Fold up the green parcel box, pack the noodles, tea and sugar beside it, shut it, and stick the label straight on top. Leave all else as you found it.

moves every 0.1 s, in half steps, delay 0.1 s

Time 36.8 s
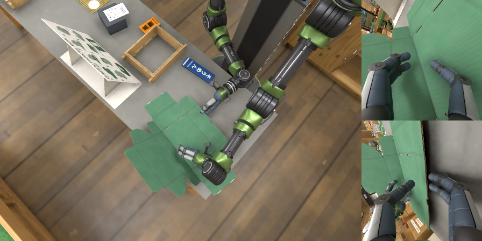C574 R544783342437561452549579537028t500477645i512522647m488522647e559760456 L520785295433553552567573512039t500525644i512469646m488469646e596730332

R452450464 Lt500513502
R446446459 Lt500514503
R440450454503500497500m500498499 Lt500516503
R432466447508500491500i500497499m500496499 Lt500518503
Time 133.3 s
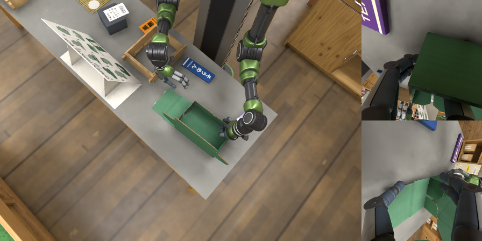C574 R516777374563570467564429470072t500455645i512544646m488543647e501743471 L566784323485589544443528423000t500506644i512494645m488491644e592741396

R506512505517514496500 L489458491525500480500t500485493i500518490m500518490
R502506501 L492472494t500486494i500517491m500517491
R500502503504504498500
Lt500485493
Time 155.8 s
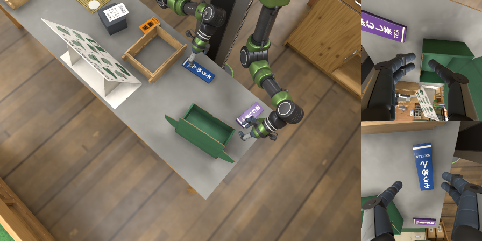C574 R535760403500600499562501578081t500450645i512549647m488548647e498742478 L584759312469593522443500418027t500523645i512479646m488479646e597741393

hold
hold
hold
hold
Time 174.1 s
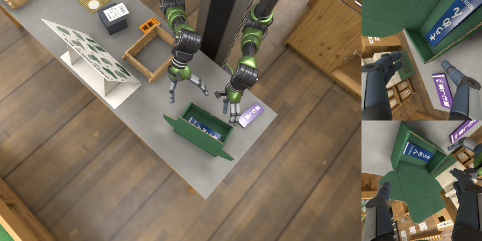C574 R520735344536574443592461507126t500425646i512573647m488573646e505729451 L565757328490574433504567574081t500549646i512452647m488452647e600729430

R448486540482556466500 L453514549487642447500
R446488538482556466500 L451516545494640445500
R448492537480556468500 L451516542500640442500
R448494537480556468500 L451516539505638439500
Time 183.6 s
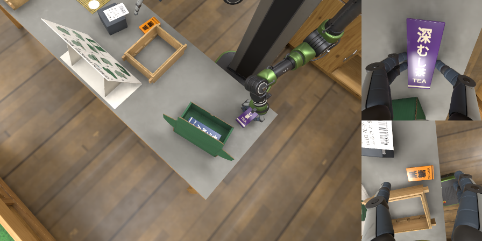C574 R474757472491599511576500565126t500425646i512573647m488573646e576723469 L604787340500600500564500423052t500535645i512465646m488465647e664723401

R507586482 L469412497499534507500
R506596484 L444398492498558509500
R505598488 L409398483495586506500
R504594493 L383404474493606502500
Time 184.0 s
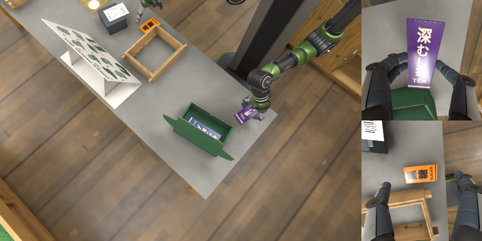C574 R475771470491599511575500566126t500425646i512573647m488573646e579723469 L596773339496600500543502410052t500535645i512465647m488465647e664723400

R504586495 L360424464490614497500
R503574497 L346442456491612492500
R503560500 L338464446492602491500
R502548501t500504500i500496500m500495500 L336480439494590492500
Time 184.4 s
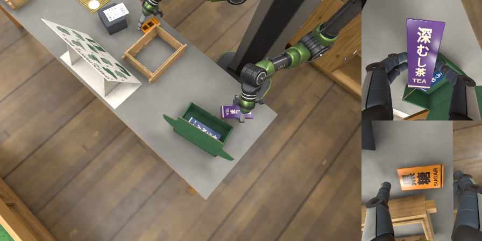C574 R475783469491599511575500566126t500425646i512573647m488573646e579723469 L577764333498600498492498400052t500535645i512465647m488465647e655722396

R502534501t500512500i500488500m500487500 L340498435498574496500
R502522501i500488500m500488500 L351514434503558500500
Rt500510500i500489500m500488500 L379538442504542501500
Rt500510500i500491500m500495500 L408560453506528502500
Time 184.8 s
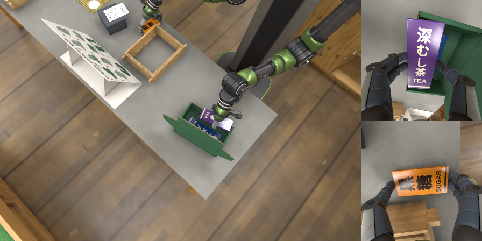C574 R475788469491599511575500566108t500436646i512561647m488561646e579723469 L550764322501600498452499412052t500535645i512465647m488465647e633716382

Rt500501500i500499500m500499500 L445580472
Rt500505501i500496501m500495501 L473592485503508503500
Rt500510502i500492502m500491502 L493588496
Rt500512503i500491502m500490502 L502576501
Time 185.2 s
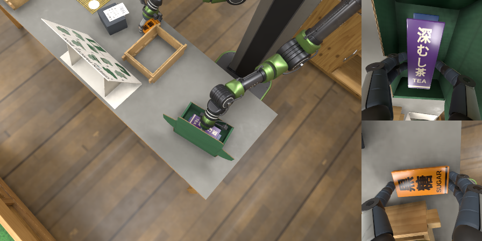C574 R475788469491599511575500566107t500437645i512560646m488560646e579723469 L543775319501600500446500416052t500535645i512465647m488465647e626712378

Rt500513502i500490501m500489501 L502552501
L503532500
L503516500
hold
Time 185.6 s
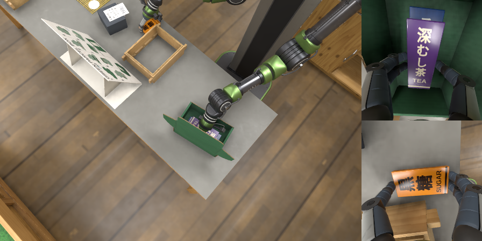C574 R475788469491599511575500566105t500437646i512560647m488560646e579723469 L543784319500600500445500416052t500535645i512465647m488465647e625711377

hold
hold
hold
R503492500 Lt500492499i500507499m500507499
R502482501 Lt500497500i500502500m500502500
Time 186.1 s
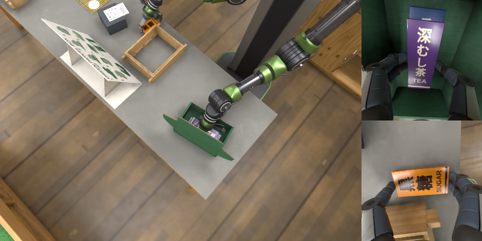C574 R475788469491599510575500566105t500438646i512560647m488560646e579723469 L543784319500600500445500416053t500535645i512465647m488465647e625711377

R502464501 Lt500501500i500499500m500499500
R502442501 Lt500502500i500498500m500498500
R500420503 L502494501t500503500i500497500m500497500
R497402503 L502484501t500504500i500496500m500496500
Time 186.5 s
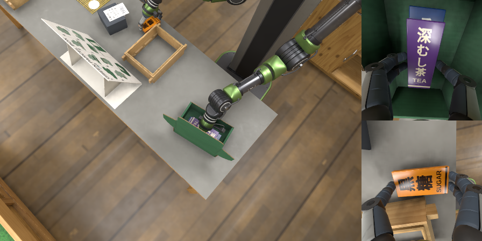C574 R475782469491599510575500566105t500438646i512560647m488560646e579723468 L543784319500600500446500416058t500537645i512463647m488463647e625711377

R501394493500496500500 L503460503t500507500i500494500m500494500
R508398475501490498500 L504434501
R526416438504480495500 L508408499
R545438404505470494500 L517394496500498500500t500495500i500505500m500505500
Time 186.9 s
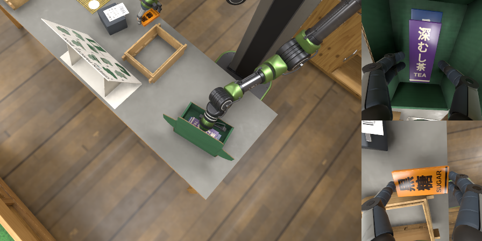C574 R475768468491599510573500568105t500438646i512560647m488560646e579723469 L543778319500600500446500416068t500543645i512458647m488458647e626712378

R562460372506462492500 L536404489500496500500t500488500i500512500m500512500
R573476352506456492500 L559424480500492500500t500488500i500512500m500512500
R580484342504452493500 L588448467501488498500t500496500i500503500m500503500
R581488338502450494500 L610464457501486498500t500498500i500502500m500503500
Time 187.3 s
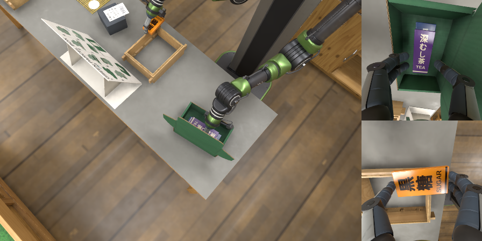C574 R483762449492599513558494581105t500438646i512560647m488560646e581723469 L548764317500600500448499415048t500533645i512468647m488468647e629714379

R582492336502450494500 L631472448501482498500t500497500i500503500m500503500
R582494336501450496500 L646476443500480500500t500492499i500507499m500506499
R582496336500448494500 L658476438500478500500t500498500i500502500m500502500
R582496336498448496500 L664476437500478500500t500501500
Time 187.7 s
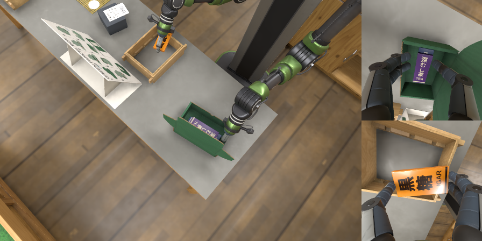C574 R497761421491599512532491594105t500438646i512560647m488560646e581723471 L570759308500600500457500410040t500528645i512472646m488471646e642718380

R582498336497448497500 L660476439500480500500
R582496336496448499500 L645478444500482500500m500499500
R582498336496448499500 L613484457498486499500
R582496336496448499500 L579488472498490499500
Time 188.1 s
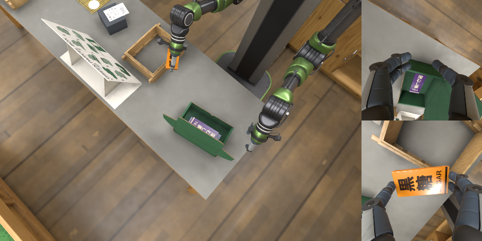C574 R509760396489599509505491600105t500438646i512560647m488560646e576723467 L593756299499600500466500406043t500531645i512471647m488470647e650720382

R582496336494448498500 L544492485
R582496336493448499500
R580498335493448499500
R580498335492448501500
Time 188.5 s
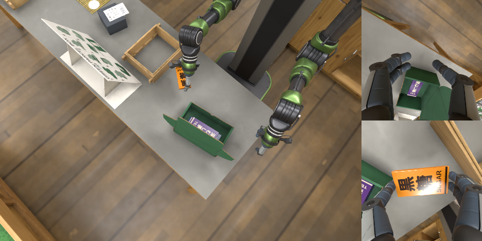C574 R521760370487599504478493597105t500438646i512560647m488560646e569722457 L598755296500600500469500405044t500531645i512470647m488470647e652720383

R580500335492448501500
R580502335492448501500
R579506336491450498500
R577510339491450498500
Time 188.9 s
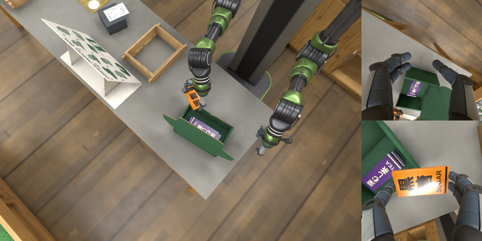C574 R532761348487599498455496589105t500438646i512560647m488560646e566719445 L599755296500600500469500405044t500531645i512470647m488470647e652720383

R569522354491456498500
R558536373493462499500
R539556407496474499500
R522570440496484499500
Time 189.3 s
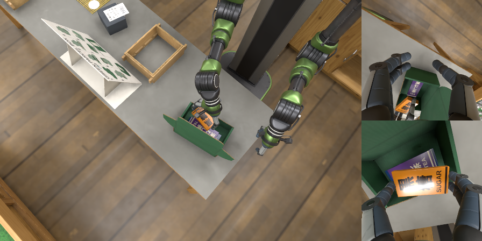C574 R543766324489599492435498576105t500438646i512560647m488560646e563711425 L599755296500600500469500405044t500531645i512470647m488470647e652720383

R509574468
R500570484
R497554495
R497538500
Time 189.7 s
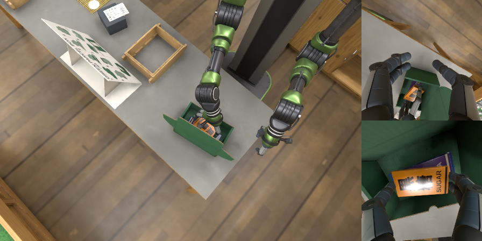C574 R544776320489599491432499573105t500438646i512560647m488560646e563708420 L599755296500600500469500405044t500531645i512470647m488470647e652720383

hold
R500510503
hold
hold
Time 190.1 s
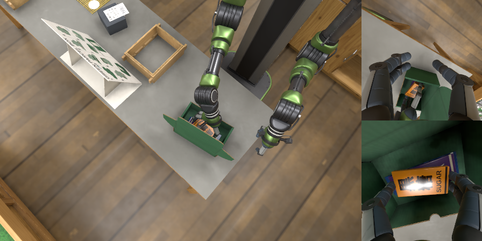C574 R544780320489599491432500573105t500438646i512560647m488560646e562708419 L599755296500600500469500405044t500531645i512470647m488470647e652720383

hold
hold
hold
hold
R499496504
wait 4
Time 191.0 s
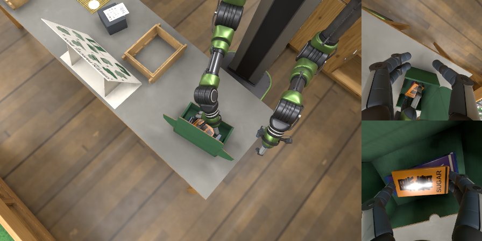C574 R544780320489599490432500573105t500438646i512560647m488560646e562708419 L599755296500600500469500405044t500531645i512470647m488470647e652720383

R500498503t500506501i500495501m500495501
Rt500500499i500500501m500500501
Rt500499500i500502500m500502500
Rt500497500i500503500m500502500
Rt500496501i500503500m500503500
Rt500493501i500508500m500508500
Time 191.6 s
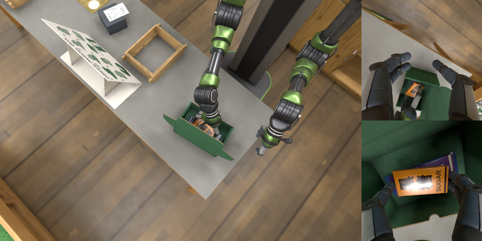C574 R544780320489599490432500573112t500434645i512563647m488563647e562708420 L599755296500600500469500405044t500531645i512470647m488470647e652720383

Rt500496500
Rt500498500i500504500
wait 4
R500496503
R500492503
R502478504
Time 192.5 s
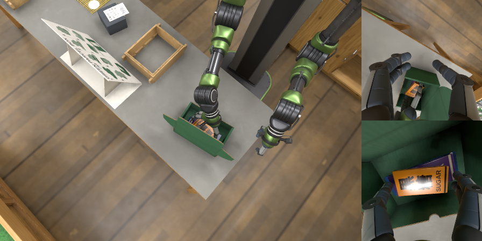C574 R544780320489599490432500573123t500430646i512570647m488570646e562708420 L599755296500600500469500405044t500531645i512470647m488470647e652720383

R502456507
R502434513499496502500t500508500i500492500m500491500
R497416521496488505500t500512500i500488500m500488500
R487416534490474512500t500511500i500489500m500488500
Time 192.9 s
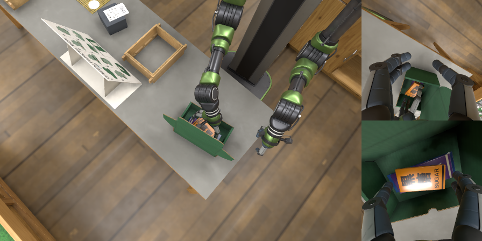C574 R544775320489599490432500573119t500431646i512568647m488568647e563709421 L599755296500600500469500405044t500531645i512470647m488470647e652720383

R476430550482458521500t500511500i500489500m500488500
R465450562476442532500t500511500i500489500m500488500
R459468573471430541500t500511500i500489500m500488500
R459480576470424548500t500510500i500489500m500488500
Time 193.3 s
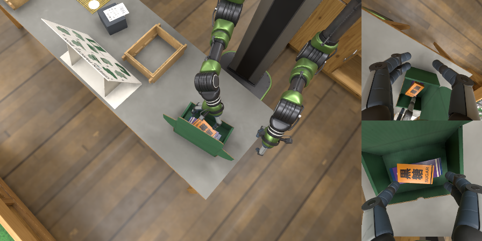C574 R541764326483597480420498560089t500446646i512553647m488552647e564713430 L599755296500600500469500405044t500531645i512470647m488470647e652720383

R461486577469422552500t500511500i500489500m500488500
R465488575472420555500t500511500i500489500m500488500
R466490574472420558500t500511500i500488500m500488500
R467490572476422559500t500512500i500488500m500488500
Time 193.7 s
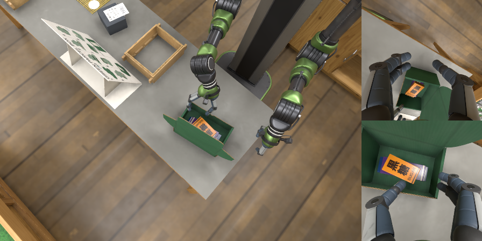C574 R534761337472585455405482525062t500459646i512540647m488538647e567719445 L598755296500600500469500405044t500531645i512470647m488470647e652720383

R470492572478424560500t500513500i500488500m500489500
R470492572479424561500t500503499i500497499m500498499
R470492572484424562500t500510497i500492498m500492498
R470490572487424562500t500503500i500498500m500499500
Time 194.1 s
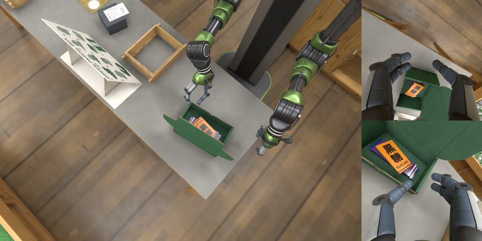C574 R528759348472567431415450487038t500472646i512528647m488526646e572722461 L598755296500600500469500405044t500531645i512470647m488470647e652720383

R472490570491426563500t500510498i500493499m500494499
R472490570495426561500t500500501i500499501m500500501
R472490570498426561500t500504499i500496500m500497500
R470488572501424561500t500497501i500500501m500501501
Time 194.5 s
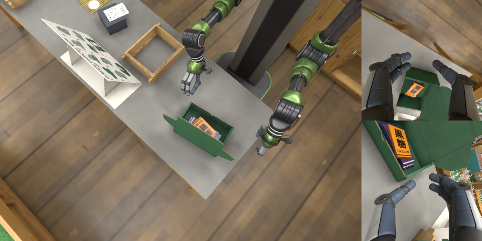C574 R524757359482555418446425462027t500479645i512523646m488522646e576723467 L598755296500600500469500405044t500531645i512470647m488470647e652720383

R469488573502424559500
R468486575506424558500i500501500
R468488575509424557500
R466486576512422557500
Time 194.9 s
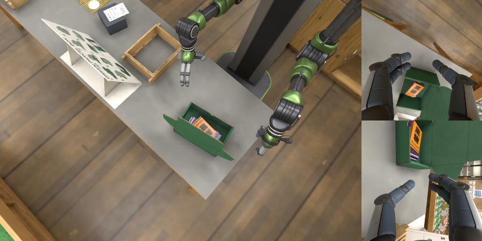C574 R520756368497552415485415449029t500477645i512522647m488523647e577723469 L598755296500600500469500405044t500531645i512470647m488470647e652720383

R466486576514420557500
R465484578517420557500
R464484579520418557500
R462484581523418556500
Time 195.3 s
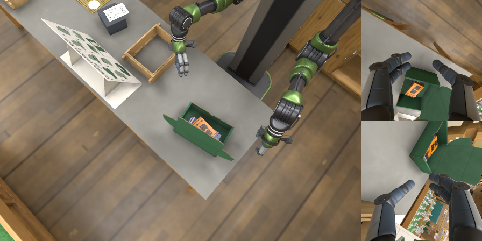C574 R515754380515559421532421447029t500476645i512523646m488523647e577723469 L598755296500600500469500405044t500531645i512470647m488470647e652720383

R461484583524418555500
R461486585526416553500
R459486586527416552500
R456490589525416550500
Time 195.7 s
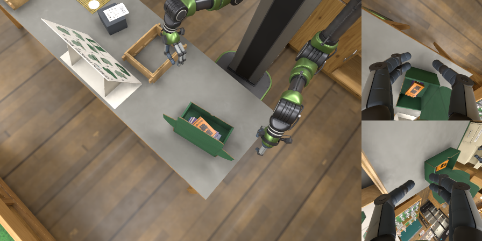C574 R508751394527576441577446466029t500476645i512523646m488523647e575723468 L598755296500600500469500405044t500531645i512470647m488470647e652720383

R454490587524418549500
R457494581522424545500
R462496570517436538500
R472498552514454527500
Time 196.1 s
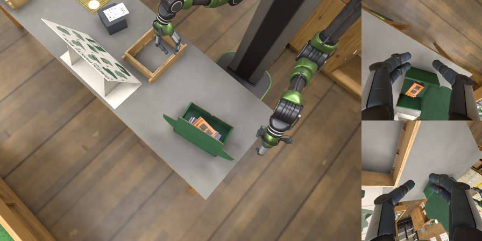C574 R502751406528588461594468494029t500476645i512523646m488523647e575723467 L598755296500600500469500405044t500531645i512470647m488470647e652720383

R483498533509472518500
hold
hold
hold
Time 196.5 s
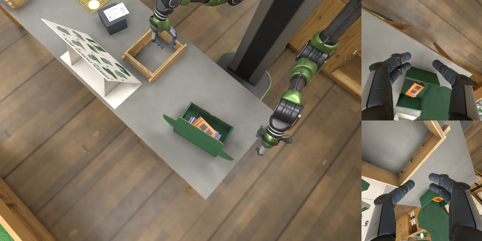C574 R498750413524593471597479512029t500476645i512523646m488523647e575723468 L598755297500600500469500405044t500531645i512470647m488470647e652720383

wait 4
R503500500
hold
hold
hold
R502498501
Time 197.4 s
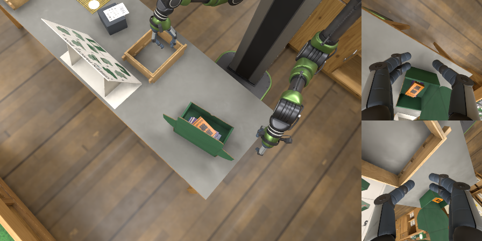C574 R498751413523593472597480513029t500476645i512523646m488523647e575723468 L598755296500600500469500405044t500531645i512470647m488470647e652720383

R502490501e498490499 L502490501e498490499
R502474501e498476499 L502474501e498474499
R502454501e497458497 L502454501e497458497
R502436501e494448498 L502436501e497446495
R502430501e494442498 L502430501e497442495
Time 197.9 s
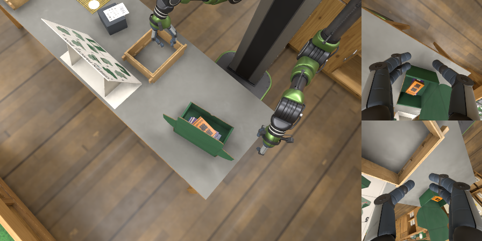C574 R498745413523593472597480513029t500476645i512523646m488523647e575718468 L598750296500600500469500405044t500531645i512470647m488470647e651716382

R502432501e494442498 L502432501e498440496
R502438501e497442497 L502438501e497440497
R502442501e498442499 L502442501e498442499
R502444501e500442500 L502444501e498442499
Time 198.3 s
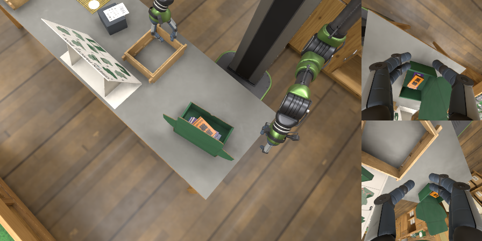C574 R498736413523593472597480513029t500476645i512523646m488523647e575711468 L598741296500600500469500405044t500531645i512470647m488470647e651709382

R502452501e502442501 L502454501e500442500
Re503456503 L502468501e500456500
R503484503
hold
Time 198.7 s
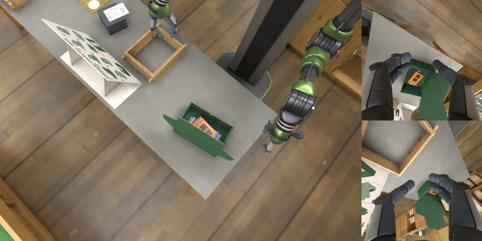C574 R498730413523593472597480513029t500476645i512523646m488523647e575702468 L598734296500600500469500405044t500531645i512470647m488470647e652699382

hold
L502498501
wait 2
B501498503
R502498501 B504495512
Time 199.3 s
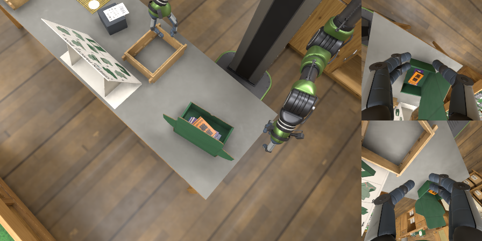C574 R498729413523593472597480513029t500476645i512523646m488523647e575701468 L598734296500600500469500405044t500531645i512470647m488470647e651699383

B507490526
B511485541
B515481554
B519477564
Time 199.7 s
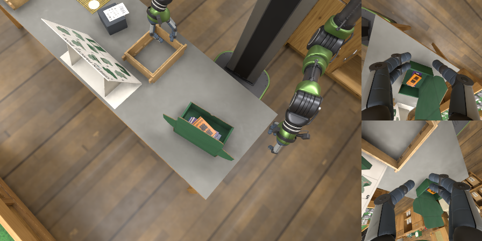C574 R497729404525593473596480519029t500476645i512523646m488523647e570701464 L605734295500600500475500403044t500531645i512470647m488470647e652699384

B521475571
B522473576
B522473576
B522474574
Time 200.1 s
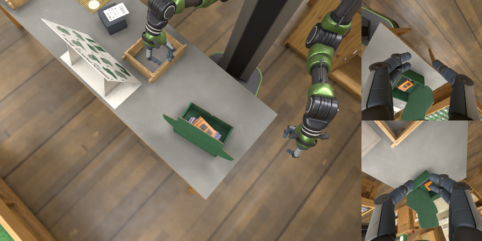C574 R496729373531593480589480541029t500476645i512523646m488523647e551701446 L625734291500600500498500400044t500531645i512470647m488470647e651699390

B520477568
B517480560
B513483548
B509487535
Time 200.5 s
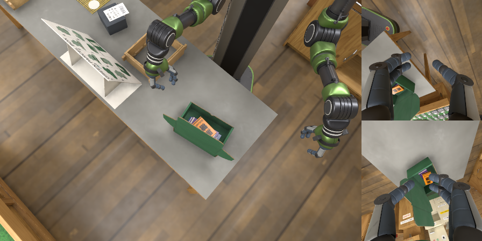C574 R500730350534593485581479555029t500476645i512523646m488523647e544701434 L641734292500600500515500401044t500531645i512470647m488470647e650699393

B505493520
hold
hold
hold
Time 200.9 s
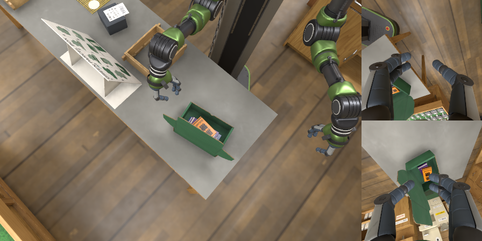C574 R502729341535593488577479561029t500476645i512523646m488523647e541701429 L648734293500600500522500402044t500531645i512470647m488470647e650699394

hold
hold
hold
hold
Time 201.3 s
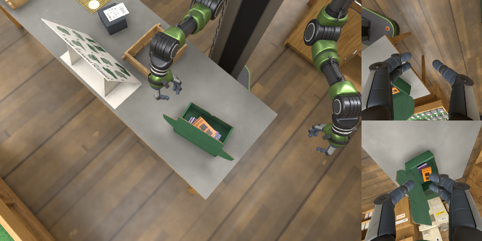C574 R503729342534593488577480561029t500476645i512523646m488523647e541701428 L648734293500600500522500402044t500531645i512470647m488470647e650699394

hold
L502498504
hold
hold
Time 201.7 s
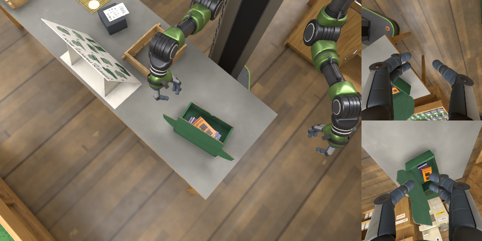C574 R503729342534593488577480561029t500476645i512523646m488523647e541701428 L648734293500600500522500402044t500531645i512470647m488470647e650699394

hold
R493504484 L481498497502502501500t500497500i500504500m500504500
R486510464 L458498493505506504500t500496500i500505500m500505500
R472518434501500498500 L418500485506512508500t500496500i500505500m500505500
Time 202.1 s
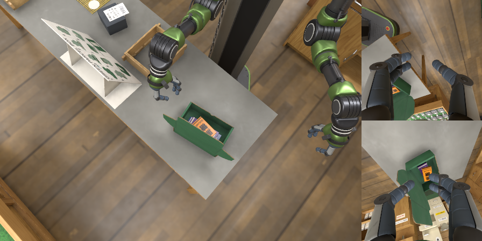C574 R502730341534593488577480561029t500476645i512523646m488523647e540701428 L647734293500600500521500402041t500530645i512472647m488472647e650699394

R463526411 L383500480511518512500t500496500i500504500m500504500
R462526409 L352500474513522516500t500498500
R468522423 L336500471514524517500t500494499i500505499m500505499
R481514452 L326500470514526520500t500499500i500501500m500501500
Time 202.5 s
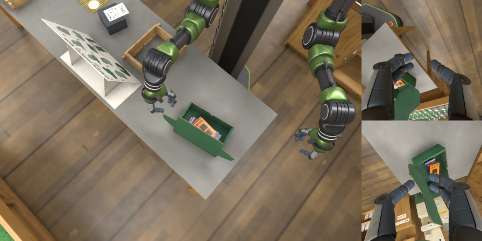C574 R497734326535593489577478561029t500476645i512523646m488523647e533700416 L626734289493600507510508401031t500525645i512477647m488477647e645696385

L325498471513526519500t500495499i500504499m500504499
L323498473514526520500t500501500i500499500m500499500
L325498471512526520500t500501500
L323498470512526520500t500502501
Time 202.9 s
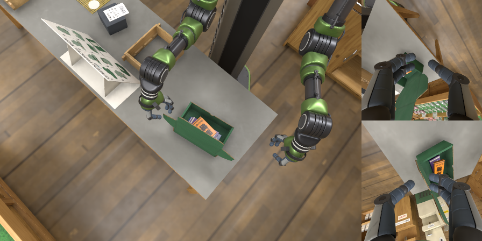C574 R495735323535593488577479561029t500476645i512523646m488523647e532699413 L602735284486598515497515401027t500523645i512479646m488479646e639692376

L327500468512526520500
L337498472512524520500
L356498475509522518500
L391498483507516514500
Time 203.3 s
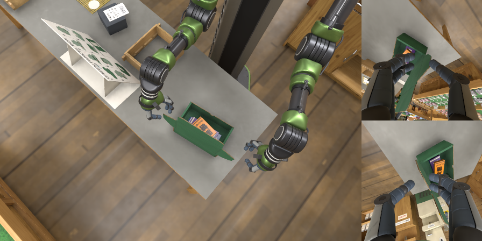C574 R495735323535593488577479561029t500476645i512523646m488523647e532699413 L576735280479595524482520404029t500524645i512478646m488478646e628682364

L427496490504512511500
L463496494
L484498500
hold
